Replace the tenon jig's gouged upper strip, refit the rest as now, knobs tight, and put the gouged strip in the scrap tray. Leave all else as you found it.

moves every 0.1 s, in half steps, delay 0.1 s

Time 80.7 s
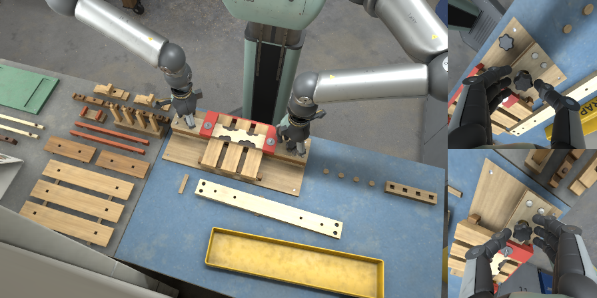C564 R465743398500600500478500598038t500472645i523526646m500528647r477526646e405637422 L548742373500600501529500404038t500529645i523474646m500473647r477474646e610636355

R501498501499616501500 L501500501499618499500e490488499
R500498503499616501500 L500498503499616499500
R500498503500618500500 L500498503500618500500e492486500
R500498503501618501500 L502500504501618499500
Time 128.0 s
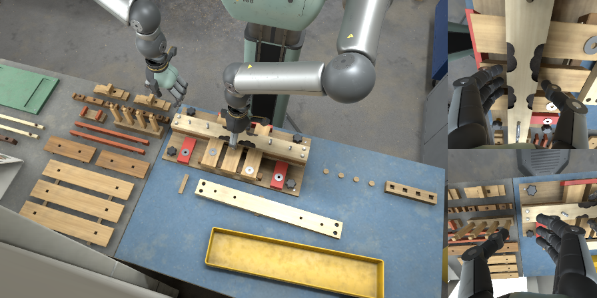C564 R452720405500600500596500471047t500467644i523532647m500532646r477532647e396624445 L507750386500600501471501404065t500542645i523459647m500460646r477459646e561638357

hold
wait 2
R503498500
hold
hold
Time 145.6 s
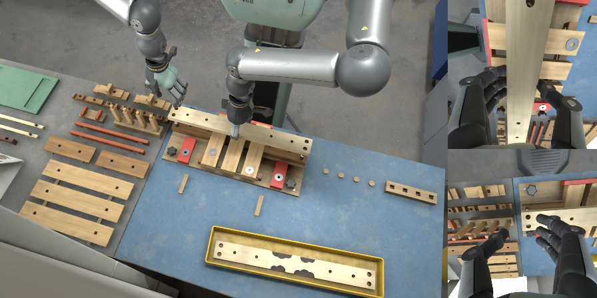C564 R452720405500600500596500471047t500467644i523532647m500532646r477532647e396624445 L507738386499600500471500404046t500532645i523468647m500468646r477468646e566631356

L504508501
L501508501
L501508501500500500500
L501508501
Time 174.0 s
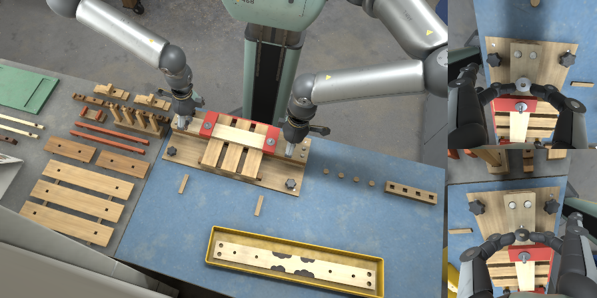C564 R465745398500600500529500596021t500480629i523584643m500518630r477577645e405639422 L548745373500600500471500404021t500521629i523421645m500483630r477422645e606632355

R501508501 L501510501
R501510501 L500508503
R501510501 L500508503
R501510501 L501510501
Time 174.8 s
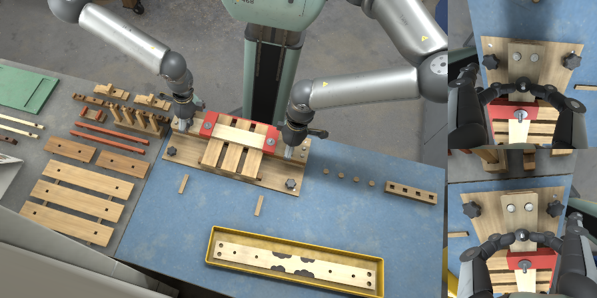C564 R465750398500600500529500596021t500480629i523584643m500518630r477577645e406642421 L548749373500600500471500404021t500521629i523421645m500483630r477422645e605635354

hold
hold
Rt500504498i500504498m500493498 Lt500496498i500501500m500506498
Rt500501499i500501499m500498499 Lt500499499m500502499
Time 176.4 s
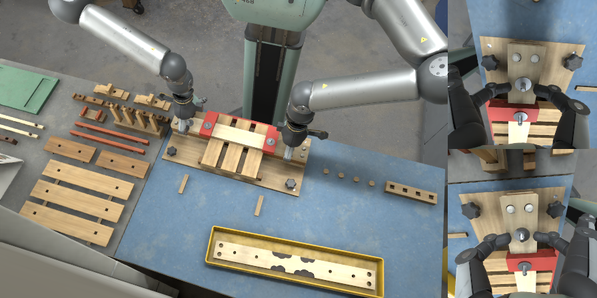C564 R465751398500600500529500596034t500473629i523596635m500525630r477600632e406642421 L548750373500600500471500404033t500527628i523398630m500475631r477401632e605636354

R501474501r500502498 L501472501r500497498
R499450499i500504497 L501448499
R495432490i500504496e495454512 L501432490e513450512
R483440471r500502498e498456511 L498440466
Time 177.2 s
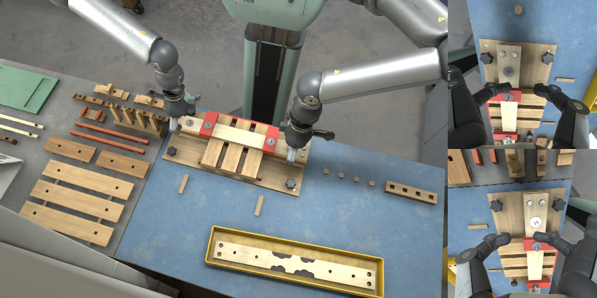C564 R461736390500600500529500596034t500473629i523602629m500525630r477601631e404632425 L548735363500600500471500404034t500527629i523399631m500475631r477397629e610625357

R497496497500500500500
L502498504
hold
R501500501 Lt500500501m500499500
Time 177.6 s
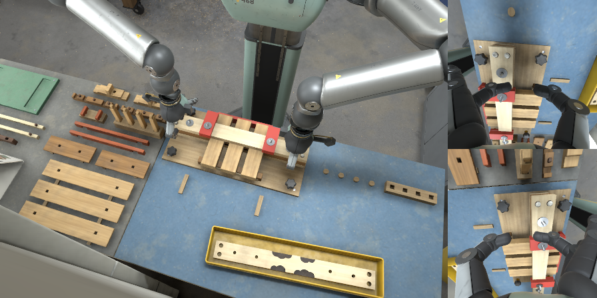C564 R459735387500600500529500596034t500473629i523602629m500525630r477601631e404632425 L547735360500600500471500404034t500527629i523399631m500475631r477397629e611625357

Lt500505506i500502501m500494505r500504503
Lt500520516i500510508m500479514r500513510
Lt500533517i500520512m500462516r500522514
Lt500542511i500518511m500458510r500524514
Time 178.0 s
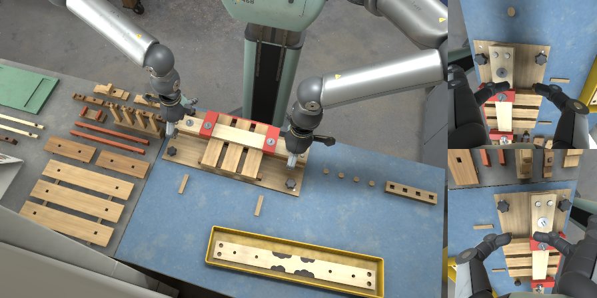C564 R459735387500600500529500596034t500473629i523602629m500525630r477601631e404632425 L547735360500600500471500404045t500532635i523403634m500469637r477402633e611625357

Li500514507r500518509
Lt500521498i500509504m500486499
Lt500509498
hold
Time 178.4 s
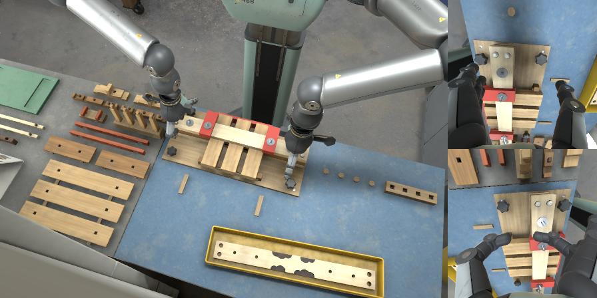C564 R459735387500600500529500596034t500473629i523602629m500525630r477601631e404632425 L547735360500600500471500404126t500572646i523422645m500427647r477425646e611625357

Rm500501500
Rt500495506i500496503m500506506r500499501 Li500501500
Rt500482514i500487510m500521515r500490507
Rt500465517i500478515m500538517r500484511
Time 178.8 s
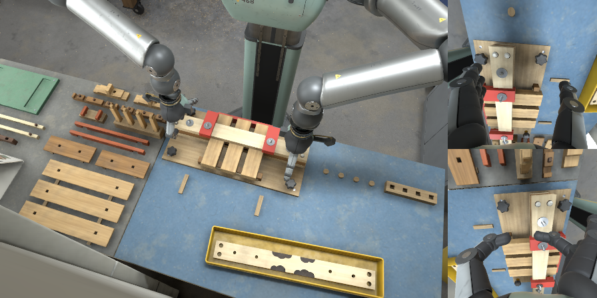C564 R459735387500600500529500596040t500471632i523601630m500528633r477600632e404632425 L547735360500600500471500404126t500576645i523426647m500426647r477426646e611625357

Rt500459511i500476514m500542510r500480512
Rt500470505i500482510r500482510
Rt500480499r500487506
Rm500504499
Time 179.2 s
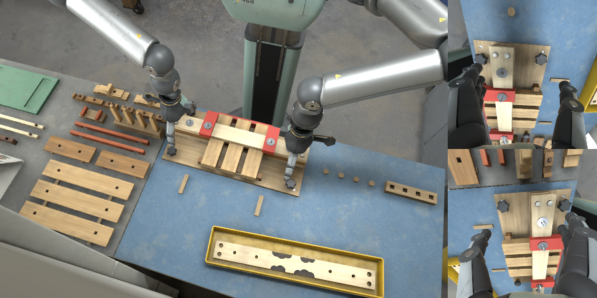C564 R459735387500600500529500596123t500431647i523577645m500572647r477579645e404632425 L547735360500600500471500404126t500576645i523426646m500426647r477426646e611625357

hold
R500498503500498500500t500500499i500497500m500498500r500497500 L501498501500496500500t500498500i500502500m500502500r500503500
R499500499500484500500t500505499i500494500m500495500r500495500 L500500497500482500500t500495500i500506500m500505500r500506500
R494500495500468500500t500508500i500491500m500492500r500492500 L501500493500468500500t500491500i500509500m500509500r500509500
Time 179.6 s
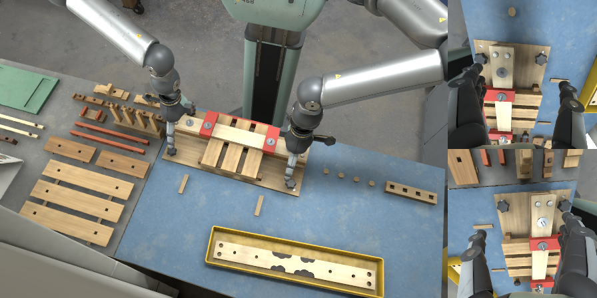C564 R459735387500600500527500596126t500426645i523573647m500572647r477572647e404632425 L547735360500600500473500404126t500575645i523427647m500427647r477427646e611625357

R494500492500460500500t500510500i500490500m500490500r500490500 L504500490500462500500t500490500i500510500m500510500r500510500
R494500492500460500500t500510500i500490500m500489500r500489500 L504500490500460500500t500490500i500510500m500511500r500511500e503500500
R493500493499460499500t500508500i500490500m500489500r500489500 L501500490499460501500t500492500i500510500m500511500r500511500
R493498493499460499500t500507500i500489500m500489500r500489500e504490498 L501500490499460501500t500493499i500511500m500511500r500511500
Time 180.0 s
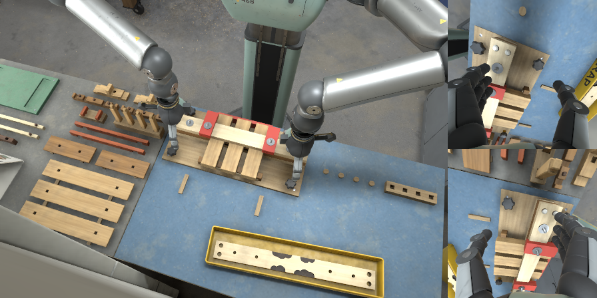C564 R457736385500600501498499600106t500437646i523561647m500560647r477560647e405632425 L548735358500600500502500400106t500564646i523439647m500440647r477440647e611626357

R493498493500460500500t500506500i500489500m500489500r500489500 L502500491500460500500t500494499i500511500m500511500r500511500
R494500492499460501500t500506500i500489500m500489500r500489500 L504500490500460500500t500493499i500511500m500511500r500512500
R493500493497460500500t500507499i500489500m500489500r500489500 L504500490500460500500t500493500i500512500m500511500r500512500
R493500493499460499500t500508499i500489500m500489500r500489500 L502500489500460500500t500492500i500512500m500511500r500512500
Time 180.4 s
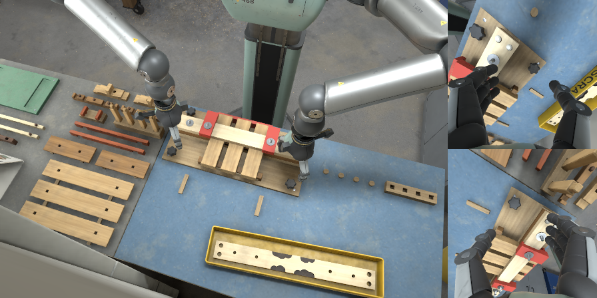C564 R456736383500600500468500595086t500444646i523548647m500547647r477548647e405630424 L548736355500600500532500405086t500556645i523452647m500453647r477453646e612627357

R493500493500460500500t500509499i500489500m500488500r500489500 L502500489500460500500t500491500i500512500m500512500r500512500
R493500493500460500500t500509500i500489500m500488500r500488500 L502500491499460499500t500490500i500512500m500512500r500512500
R494500492500460500500t500510500i500488500m500488500r500488500 L502500491497460500500t500489500i500512500m500512500r500511500
R493500493500460500500t500510500i500495500m500495500r500495500 L501500490499460501500t500490500i500505500m500505500r500505500e503502500
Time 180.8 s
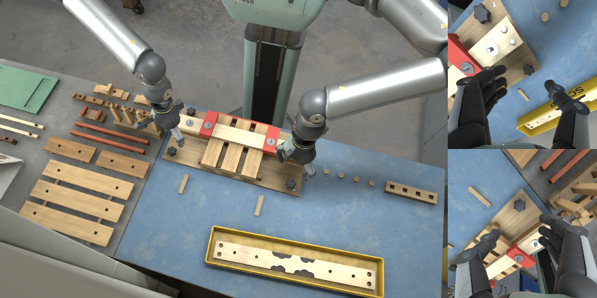C564 R454736381500600500441500581064t500452645i523535647m500534647r477535647e405630425 L548736352500600500559500419064t500548645i523466647m500466647r477467647e613629357

R493500493500460500500t500510500i500494500m500495500r500495500 L504500490500460500500t500490500i500505500m500505500r500504500
R493500493499460499500t500510500e508492494 L504498490500460500500t500490500
R493500493499460499500t500511500 L501498490500460500500t500488500
R494500492499462501500t500502499i500497499m500497499r500497499 L502500491500462500500t500498499i500503499m500503499r500503499
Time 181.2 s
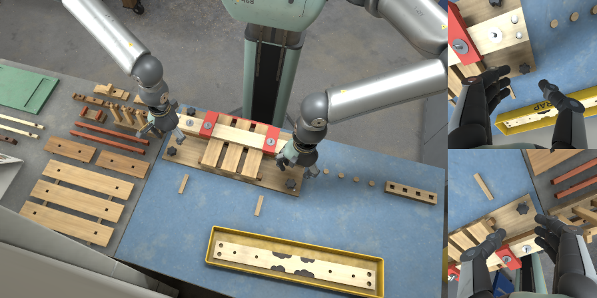C564 R452737379500600500419500559048t500463645i523529647m500528647r477529647e406628424 L549736349500600500581500441047t500537645i523472647m500472647r477472647e613630357

R494502495499466501500t500505499i500496499m500496499r500496499 L504504493500466500500t500499500i500501500m500501500r500501500
R494506495500468500500t500502500i500499500m500500499r500499500 L502508491499468501500t500498500
R496514496500474500500t500501500m500501500 L501514493499474501500t500498500
R499520499500480500500t500504500i500499500m500499500r500499500 L501520496500482500500t500495499i500502499m500502499r500502499
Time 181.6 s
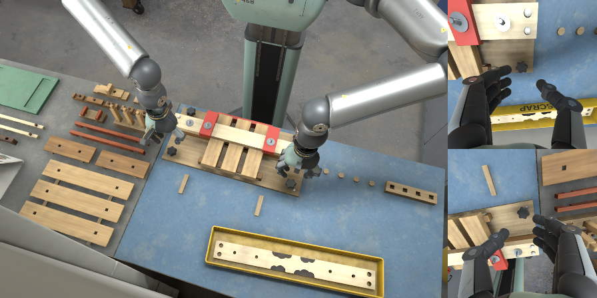C564 R450738377500600500407500537041t500468645i523526647m500526646r477526647e406628424 L549738347500600500593500464042t500533645i523473647m500473647r477473646e614632357

R499526499499488499500t500501500i500501500m500501501r500501500 L501526499500490500500t500498500i500499500m500499500r500499500
R499530499i500500499r500500499 L500530500500494500500t500498500i500501500m500501500r500501500
R500534503500498500500t500502500i500501500r500501500 L500534503t500496499i500502500m500501500r500502500
R500532503 L500532503t500499500i500499500m500499500r500499500e488514495
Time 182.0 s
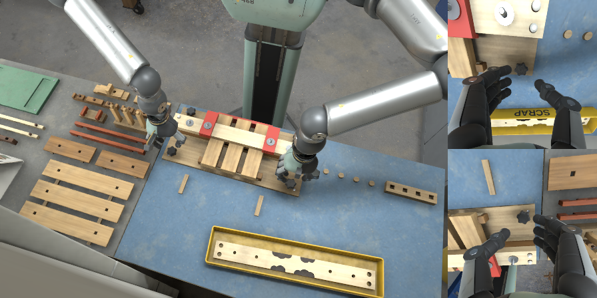C564 R450744376500600500404500529040t500469645i523527646m500527647r477527646e407631422 L549744347500600500596500471039t500530645i523473647m500473647r477473646e613636356

R500524503e500530494 L500524503
R501512501e493528502 L501512501
hold
hold
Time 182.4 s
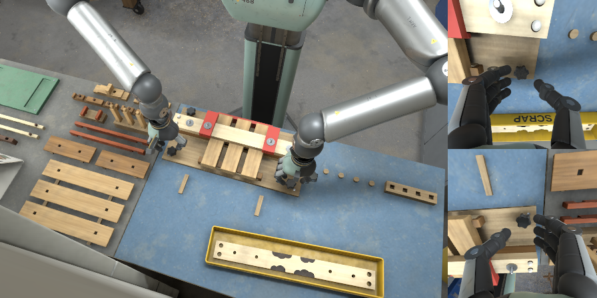C564 R450749377500600500404500529039t500471645i523527647m500527647r477527647e406636421 L549749347500600500596500471039t500529645i523473647m500473647r477472646e612638355

hold
hold
hold
R499508501 L500508503
R499520501 L499520501
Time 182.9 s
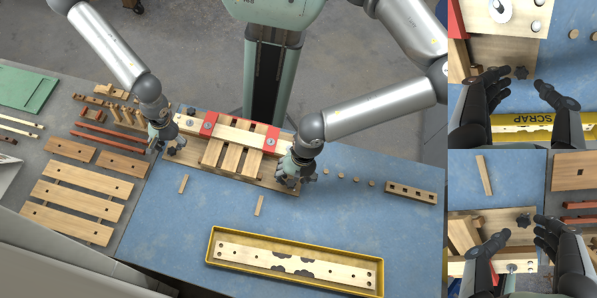C564 R450749377500600500404500529039t500471645i523527647m500527647r477527647e406636421 L549749347500600500596500471039t500529645i523472647m500472647r477472646e612638355

R499538501 L500538500
R499548501 L499548499
R499540501 L499540501
R501522501 L500522500
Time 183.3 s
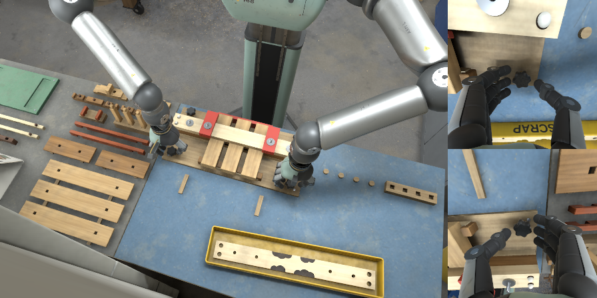C564 R449758377500600500404500529039t500471645i523527647m500527647r477527647e407641420 L549757346500600500596500471039t500530645i523472647m500472647r477472646e610643355

R502510504 L500508503
Re500510500 L502502504
R500500503
L501500501
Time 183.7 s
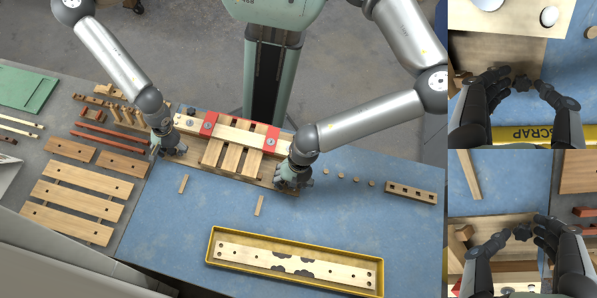C564 R450760377500600500404500529039t500471645i523527647m500527647r477527647e407644419 L549760347500600500596500471039t500530645i523472647m500472647r477472646e609646354

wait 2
R501498501
hold
Rt500501500i500498500m500498500r500498500 Lt500499500i500502500m500502500r500501500
Rt500505500i500495500m500494500r500495500 Lt500495500i500505500m500505500r500505500
Lt500492500r500508500
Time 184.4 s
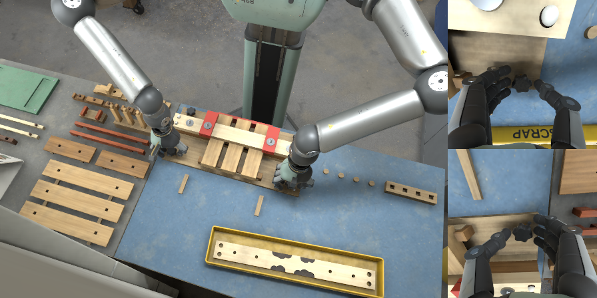C564 R449760377500600500404500529039t500471645i523527647m500527647r477527647e407644420 L549760346500600500596500471039t500529645i523472647m500473647r477472646e609646355

Rt500505500i500495500m500494500r500495500 Lt500496500i500505500m500505500r500504500
Rt500505500i500495500m500495500r500495500 Lt500496500i500505500m500505500r500504500
Rt500501500i500499500m500498499r500499500 Lt500501500i500505500m500501500r500504500
Rt500504499i500499500m500497499r500499500 Lt500498500i500500499r500501500
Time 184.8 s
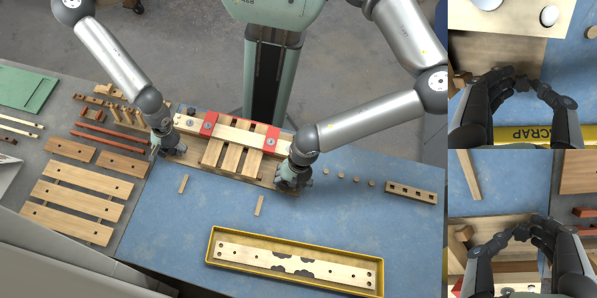C564 R449760377500600500404500529030t500475645i523521647m500523647r477521647e407644419 L549760346500600500596500471030t500525645i523478646m500477647r477478646e609646355

Rt500507498i500499499m500495498r500499499 Lt500494499i500500499m500502499r500501500
Rt500508497i500498499m500494498r500498499 Lt500491497i500501499m500505498r500501499
Ri500498499 Lr500502499
Rt500508498i500497500m500491498r500497500 Lt500492498i500503500m500508498r500503499
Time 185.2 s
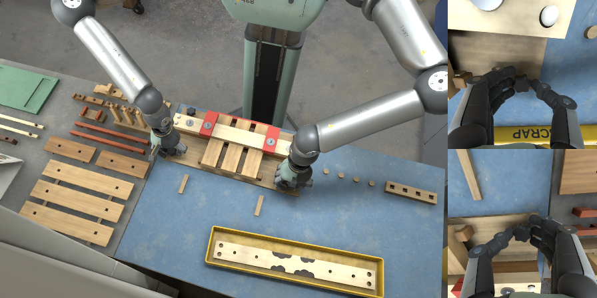C564 R449760376500600500404500529029t500477645i523520646m500523647r477520646e407644419 L549760346500600500596500471029t500523645i523480646m500476647r477480646e609646355

R500494503t500506499 L501494501t500494499
R500488503i500498500r500498500 L501488501
R501474501t500506498m500489497 L499474501m500510498
R501460501 L500460503t500494498i500501500r500501500
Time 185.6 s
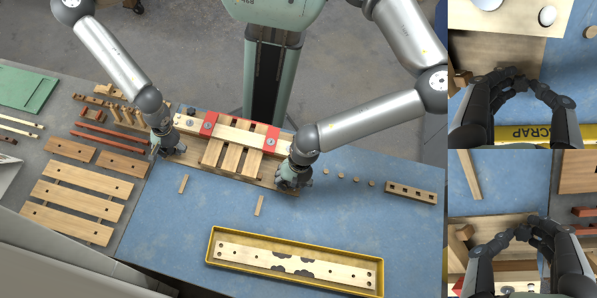C564 R449759377500600500404500529029t500478644i523517646m500524647r477517646e407643420 L549759346500600500596500471029t500521644i523483646m500475647r477483645e609645355

R501434501 L502434504e510456504
R503414505500498500500 L502412504500498500500
R506410511500488500500 L501408514500486500500
R513418522500474500500 L500418527500468500500
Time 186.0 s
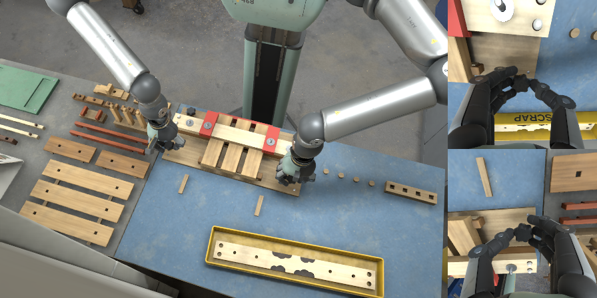C564 R450746377500600500404500529028t500478644i523517646m500524647r477517646e405636423 L549746346500600500596500471028t500521644i523483646m500475647r477483645e612637356

R528436538500446500500 L501436547500438500500
R538456553500422500500 L502456566500414500500e506488505
R545474561500408500500 L502476576500402500500e499496501
R543488563500406500500 L500492575500400500500e491500498
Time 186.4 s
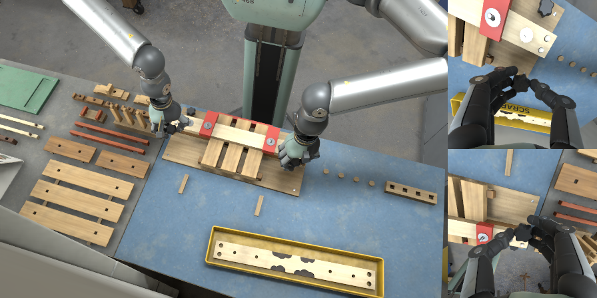C564 R455732384500600500400500491028t500478644i523517646m500524647r477517646e404628427 L549731356500600500599500514028t500521644i523483646m500475647r477484645e616631358

R543500563500408500500 L499502574500402500500e483488495
R540508557500414500500 L498506568500408500500e476490494
R528512538503444500500 L500510545500440500500e487502494
R511510515503480500500 L501510517501478501500
